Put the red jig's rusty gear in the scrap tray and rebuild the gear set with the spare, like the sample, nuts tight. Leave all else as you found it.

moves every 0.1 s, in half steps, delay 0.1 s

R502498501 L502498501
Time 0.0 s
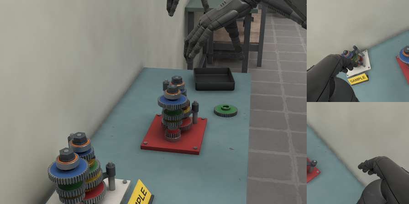C524 R531568577500600500400500497096t515488623i521606624m504606625r487607622l472604602e592558637 L537571471500600500600500503096t515512623i521394624m504394625r487393622l472396602e608566426

B502504497
B507513488
B514526476
B520538466
B525546460
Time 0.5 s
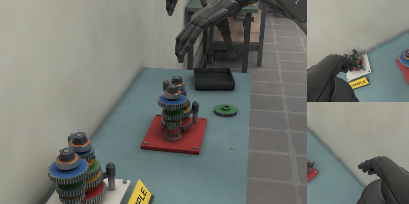C524 R529568578500600499400500502096t515488623i521606624m504606625r487607622l472604602e592558634 L530570472500600500600500498096t515512623i521394624m504394625r487393622l472396602e601566423

B528551456
B528551454
B526547456
B523541462
B518533470
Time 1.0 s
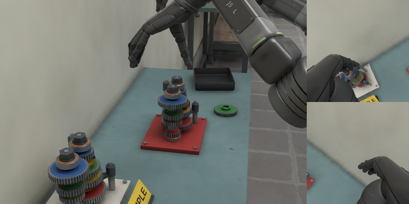C524 R521568572501600500402500518096t515488623i521606624m504606625r487607622l472604602e594558619 L504571467500600500598500482096t515512623i521394624m504394625r487393622l472396602e568566409

B511521481
hold
hold
hold
hold
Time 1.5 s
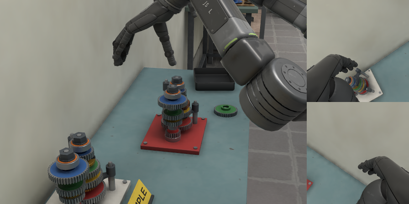C524 R520567573500600500403500523096t515488623i521606624m504606625r487607622l472604602e594558614 L499570469500600500597500477096t515512623i521394624m504394625r487393622l472396602e555566406

hold
hold
hold
hold
hold
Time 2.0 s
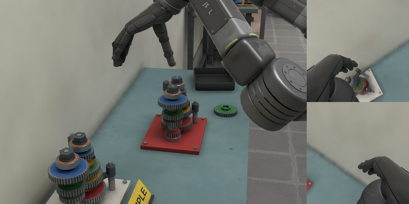C524 R519568572500600500403500523096t515488623i521606624m504606625r487607622l472604602e594558614 L498571468500600500597500477096t515512623i521394624m504394625r487393622l472396602e555566406

hold
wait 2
Rr500499500
Ri501500500m501500500r500480501l501492504
Ri502500500m502500500r501448487l503463506
Rr502436457l507439486
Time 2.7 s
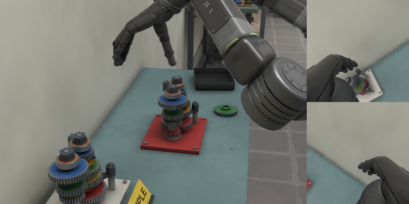C524 R519568572500600500403500523096t515488623i521606624m504606625r487602622l472603603e594558614 L498571468500600500597500477096t515512623i521394624m504394625r487393622l472396602e555566406

Ri502500500r502456447l507444457
Rr502484459l505472452
Rr501498485l501495470
Rr500500498l500501493
Rr500500498l500500498
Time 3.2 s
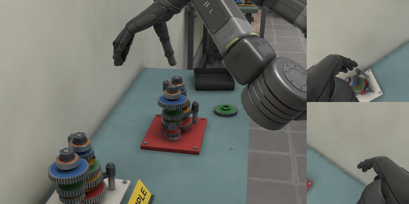C524 R519568572500600500403500523096t515488623i524605624m506606625r490540569l479539561e594558614 L498571468500600500597500477096t515512623i521394624m504394625r487393622l472396602e555566406

Rr500501497 Lr500502500
Li501500500m501500500r500520501l501508504
Rr500500498l500500499 Li502500500r501552487l503537506
Lm502500500r502563458l507561486
Li502500500r502544447l506556457
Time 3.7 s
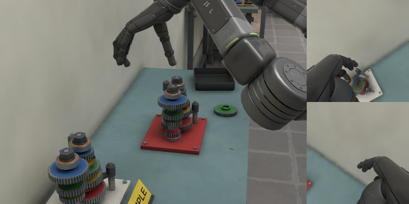C524 R519568572500600500403500523096t515488623i524605624m506606625r490540567l479539560e594558614 L498571468500600500597500477096t515512623i522395624m505394625r488430618l473418609e555566406

Lr502516459l505528452
Lr501502485l501504470
Lr500500498l500499493
R503498500500502500500t500503501i500494501m500497500 L502498497t500498501i500506501m500503500r500500497l500500497
R503500492500508500500t500508501i500489501m500492500 L499498482t500492501i500511501m500508500l500500498
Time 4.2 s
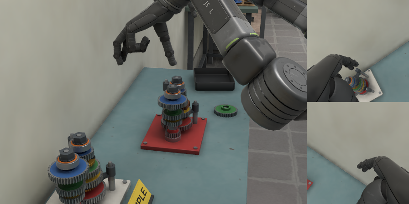C524 R519568572500600500403500523096t515488623i524604625m506606625r490540566l478539560e594558614 L498571468500600500597500477096t515512623i524396625m506394625r490460570l479461562e555566406

R502502484500516500500t500512501i500486501m500488500 L494498461t500489501i500514501m500512500
R502504474500526500500t500512501i500488500m500488500 L490498440t500488501i500512500m500512500
R502506467500534500500t500512500i500489500m500488500 L487498430t500488500i500511500m500512500
R502506464502536501500t500512500i500489500m500488500e480476463 L488496436t500488500i500511500m500512500
R502508464502538501500t500511500i500489500m501488500e485466459 L491496451t500488500i500511500m500512500
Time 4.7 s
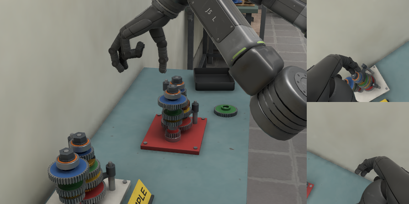C524 R519569566500600500409500542069t515504625i524586626m506590625r490540566l478539560e591556610 L495571456500600500597500477069t515496625i524414626m506410625r490460567l479461559e558568401

R503508465500538500500t500512500i500489500m501488500e492456457 L496496475t500488500i500511500m500512500
R503508465500538500500t500511500i500495500m500489500e490460453 Lt500489500i500505500m500511500
R502506467500538500500i500496500m500495500e489460447 L503498502i500504500m500505500
R501508466500540500500t500502500m500496500e486466442 Lt500497500m500503500
R501506466500538500500t500500499i500497500e490464440 Lt500501500
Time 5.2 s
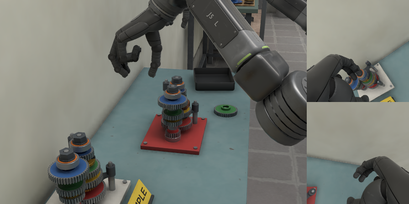C524 R519572557500600500428500569040t515519625i524575626m506575625r490540566l478539560e588546598 L494571451500600500597500477040t515481624i524425626m506425625r490460567l479461559e559569398

R502508464500538500500t500508499i499494499m500494499r500500498l500501498e491466438 Lt500495499i500504499m500505499r500500498l500500499
R503506465500538500500t500501500i500500499m500499500r500501500l501500500e492470437 Lt500499500i500501500m500501500r500500499l501500500
R503506465499538502500i500501500m500501500r500500501e490474433
R503508465499538502500r500500501e491478431 Li500498500r500500501l500500501
R502508467500538500500e493482430 Li500499500
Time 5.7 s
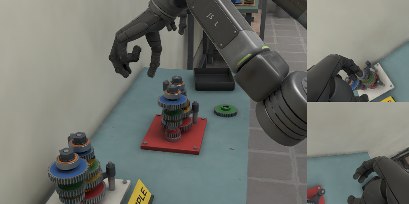C524 R519574548500600500455500589036t515521624i524573625m507572625r490540566l479539560e586538583 L494571451500600500597500477037t515480624i524427625m506427625r490460566l479461559e559569398

R502508467500538500500e489490427
R501510468500538500500e484502431
R503512470500538500500e482510437
R503514472500538500500e486508435
R504516475500538500500e493502430
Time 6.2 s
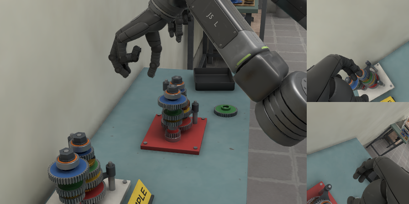C524 R518577539500600500487500599038t515520624i524573625m507573625r490540566l479539560e583536566 L494571451500600500597500477038t515480624i524427625m506427625r490460566l478461560e559569398

R502516477500538500500e499502424
R503516480500538500500e500504423
R503522480500536500500e498514429
R502546474499524502500e485526459
R503574470499514502500e471542488
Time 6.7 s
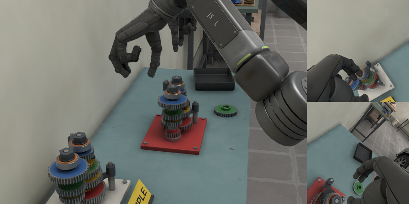C524 R518583533500600500519500598038t515520624i524573625m507573625r490540566l479539560e582537549 L494571451500600500597500477038t515480624i524427625m506427625r490460566l478461560e559569398

R502588477e464550511
R502586491e465550524
R503572500e470544527
R504554501e477536520
R504530501e486524509
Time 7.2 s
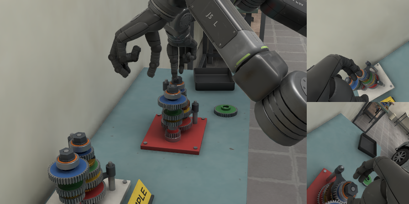C524 R518603529500600500523500597038t515520624i524573625m507573625r490540566l479539560e575548552 L494571451500600500597500477038t515480624i524427625m506427625r490460566l478461560e559569399

hold
hold
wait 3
L503496502
R505496504 L505494504
hold
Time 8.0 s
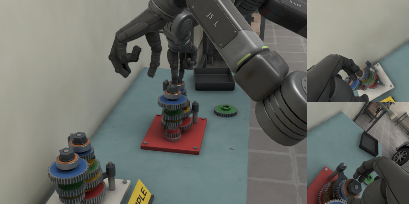C524 R518605529500600500523500597038t515520624i524573625m507573625r490540566l479539560e573550554 L494571451500600500597500477038t515480624i524427625m506427625r490460566l478461560e559569398

hold
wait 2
Rt500506500i500495500m500495500
R502500501500498500500e493512500
Rt500506500i500495500m500495500
Rt500505500i500495500m500495500
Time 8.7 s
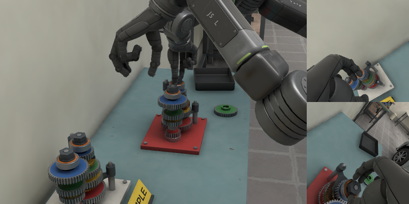C524 R518605529500600500522500598031t515524625i524569625m507570625r490540566l479539560e573551554 L494571451500600500597500477038t515480624i524427625m506427625r490460566l478461560e559569399

Rt500504500i500495500m500495500
Rt500499500i500495500m500495500
Rt500507498i500496499m500497499
Rt502521493i499490497m499491496r500500497l500500498
Rt504534486i498485494m499486493l500500497
Rt504536484i497483493m499484492r500500497
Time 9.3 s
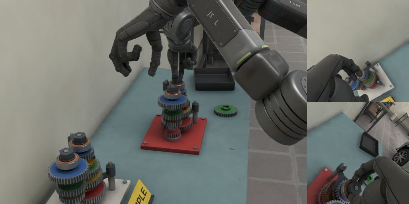C524 R518606529500600500522500598022t515528624i524565626m506565625r490540565l479539559e573551554 L494570451500600500597500477038t515480624i524427625m506427625r490460566l478461560e559569399

R503498502500500500500i497482493m499483492r500500497l501500497
R503498502500494500500t504535485r500500497
R505498504500462500500r500500497l501501498e497504535
R505498504500426500500r500500497l500500498e493514572
R503498502498404499500
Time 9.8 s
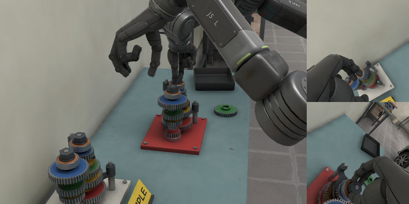C524 R518606529500600501512499599020t516529624i525564625m505565625r490540561l479539555e573551557 L494571451500600500597500477038t515480624i524427625m506427625r490460566l478461560e559569399

R502498504499400502500t499533485m501483492r500501497l500500498e520476577
R502498504499400502500
R500498503499398502500t492532486l500501498
R499498502500396500500e522508594
R502498501499398502500t491532486r499501499l500501499
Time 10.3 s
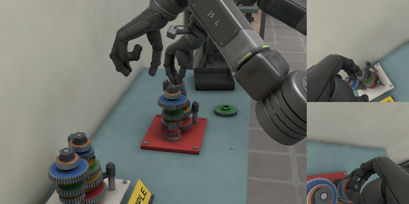C524 R519606529500600500434500575018t523531624i524564625m505565625r491541558l479540552e577548577 L494570451500600500597500477038t515480624i524427625m506427625r490460566l478461560e559569399

R502498504497398500500i497484494m500481491l500501499
R502498507498406499500
R501498508500438500500t501532486i497486495m500479491r500501499l500501499
R501498508499474502500 L503496502
hold
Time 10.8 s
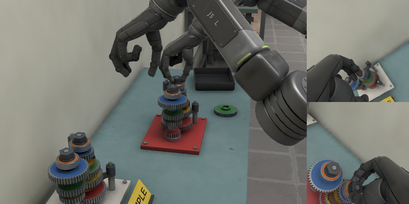C524 R518605528500600501400500507019t514530624i525562625m506567626r490542557l478541551e582554597 L494571451500600500597500477038t515480624i524427625m506427625r490460566l478461560e559569399

hold
Rt501525490i497489496m498484493r500501500
R500496507500502497500t501509498i499497499m499494498
R500498507t501500500i500501500m500501500r500499500
Rt501499500i500502500r500499500
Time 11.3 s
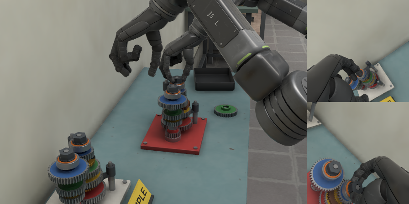C524 R519605528499600500400499504020t513530624i525562625m507568626r490543556l478541551e583554598 L494570451500600500597500477038t515480624i524427625m506427625r490460566l478461560e559569399

Rt500499500i500502500m501503500
R498498509500504500500t500498500i500502500m500503500
R483498522500516500500t500494500i500505500m500506500r500500501l500499501
R467496535500528500500t500488500i499512500m499510500r500498503l500499503
R462496534500534500500t500490499i498511500m499506499r500499506l501498506
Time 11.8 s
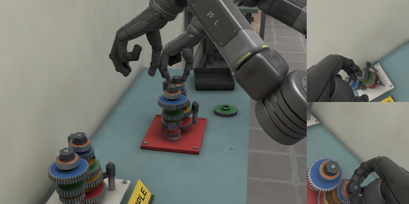C524 R517605530500600501400500507030t515524625i526566625m508571626r490542556l478541551e583554598 L494570451500600500597500477038t515480624i524427625m506427625r490460566l478461560e559569399

R467496528500536500500t500495498i498507500m499502499r500499504
R472498514500536500500t501501499r500500503l500499503
R473496502499538502500t502506499r500500502l500500502
R481496488499538502500t504508500r500500502
R491496478499538502500t507509501r500500502l501500502
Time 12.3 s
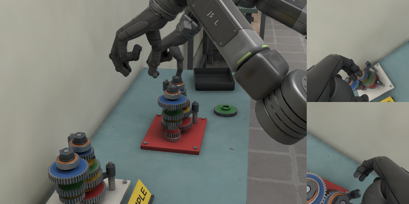C524 R509605536500600500408500539051t508511623i524577625m506577625r490540562l478539557e579554589 L494570452500600500597500477038t515480624i524427625m506427625r490460566l478461560e559569399

R506498472500536500500t510506501r500500502
R519498472500534500500t511500502r500500502l500500502
R531500476500524500500t509495502r500500502
R538500486t505491502l500500501
R539500504t500489502
